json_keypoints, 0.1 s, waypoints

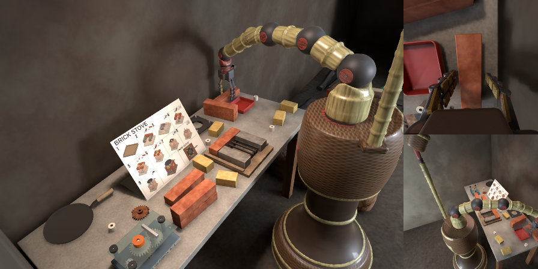R 610 -572 39, 0 0 -100, 87 -50 0, 78. Base. Camera 356 1072 949, 21 -78 -59, -98 -20 -9
{"arm": {"points": [610.6, -572.3, 159.3, 567.5, -547.7, 39.5, 652.7, -597.0, 39.2]}, "base": [0.0, 0.0, 0.000]}

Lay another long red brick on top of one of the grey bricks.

{"arm": {"points": [611.1, -572.7, 159.9, 584.5, -557.6, 40.0, 636.8, -587.9, 39.8]}, "base": [-0.3, -0.7, 0.000]}
